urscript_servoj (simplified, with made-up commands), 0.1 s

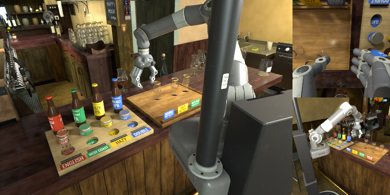R joints 28 49 61 88 -68 83 -87, 650 112 177, -1 1 -100, -23 97 1, 66, tips 0 -46 176, 30 44 178, 0 43 178, -30 43 178. Torso joints 987. Base. Camera -376 403 622, 85 -25 -46, -29 -95 -4
servoj([0.4901, 0.8554, 1.0605, 1.5339, -1.1800, 1.4461, -1.5252])
rq_move(144)
set_thumb([0.000, -0.046, 0.176])
set_index([0.030, 0.044, 0.178])
set_middle([0.000, 0.043, 0.178])
set_ring([-0.030, 0.043, 0.178])
set_torso([0.987])
set_base([0.000, 0.000, 0.0000])

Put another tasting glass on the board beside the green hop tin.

servoj([0.4961, 0.8782, 1.0061, 1.4359, -1.1821, 1.4719, -1.5547])
rq_move(145)
set_middle([0.000, 0.044, 0.178])
set_ring([-0.030, 0.044, 0.178])
set_base([0.000, 0.000, 0.0005])
